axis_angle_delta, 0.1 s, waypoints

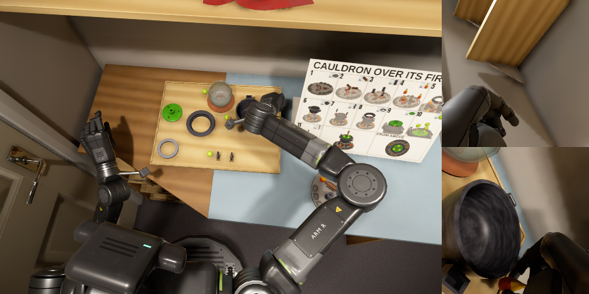R 592 -325 41, 0 -47 -88, 100 1 0, 5, tips 15 32 124, 16 59 125, 7 44 65, -9 41 58, -21 40 52. L 522 213 153, 94 26 -25, -23 -9 -97, 22, tips 15 -21 124, 15 -72 125, 7 -43 74, -10 -40 66, -22 -39 60. Base. Camera 120 -179 927, 37 4 -93, 1 -100 -4

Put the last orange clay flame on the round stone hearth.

right position: -7.0 -0.1 4.0; rotation: -0.04 0.02 1.00 8.3; gripper: 0.0; thumb: 0.1 1.1 -0.3; index: 0.2 -1.0 -0.3; middle: 0.0 0.1 -0.3; ring: -0.1 0.2 -0.2; little: 0.0 0.2 -0.1
left position: -0.1 0.0 0.1; rotation: 0.44 0.87 -0.23 0.5; gripper: 2.2; thumb: 0.0 -0.1 0.0; index: 0.0 0.0 0.0; middle: 0.0 0.0 0.0; ring: 0.0 0.0 -0.1; little: 0.1 0.0 -0.1
base: 0.0 0.0 0.0
